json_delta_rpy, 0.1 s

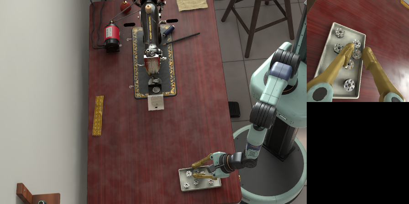R 445 -47 33, 51 -62 -60, -64 -73 21, 18. Camera 976 425 1773, -31 -39 -86, -69 72 -7

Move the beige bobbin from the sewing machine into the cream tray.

{"arm": {"position": {"x": 0.0, "y": 0.1, "z": -1.4}, "grip": 0.11}}
